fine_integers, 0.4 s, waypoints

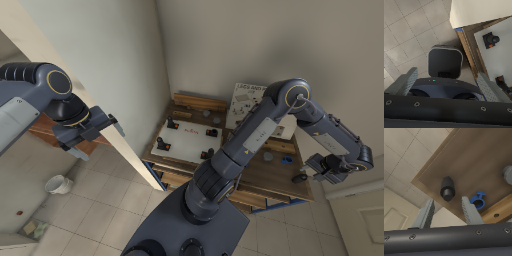R -239 -575 124, -3 -14 -99, 98 -20 0, 50. L 376 -15 366, 0 0 -100, 0 -100 0, 110. Base. Head -46 52. Camera 22 -57 726, 42 -44 -79, -73 -69 0
-23861,-57545,12420,23633,19283,-1657,4989,37635,-1498,36609,-31398,0,21,11000,0,0,0,-8111,9090

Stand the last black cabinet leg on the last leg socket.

-23826,-57522,11940,19888,23608,-1035,4989,37638,-1497,36611,-31409,-1,16,11000,-1,-2,-1,-8100,9085
